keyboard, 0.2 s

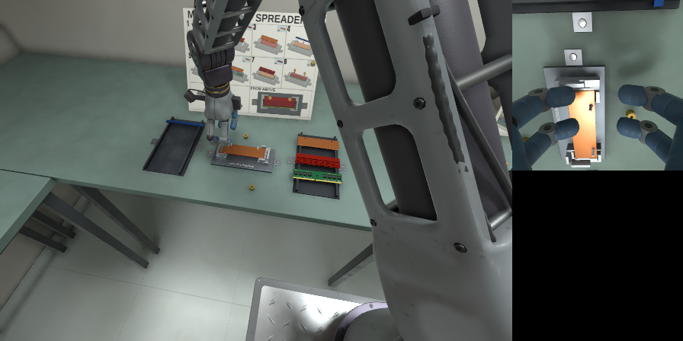R -90 491 481, 1 100 -1, 17 0 99, 39, tips 18 -28 130, 18 27 130, -18 27 130, -18 -27 130. Camera 546, 0 81 59, 100 0 0

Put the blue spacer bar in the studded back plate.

> a37 r3 w23 x1
